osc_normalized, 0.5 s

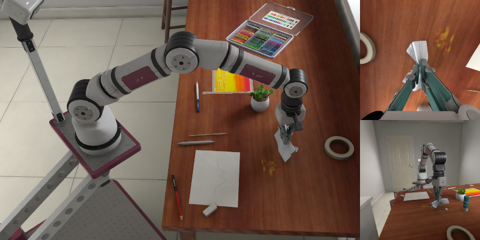R 794 -470 72, 0 -1 -100, -88 48 -1, 3. Camera -1 -1014 1162, 38 57 -73, 78 -62 -7

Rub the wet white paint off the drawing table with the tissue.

[-0.016, 0.111, 0.015, -0.005, 0.011, -0.013, 0.91]
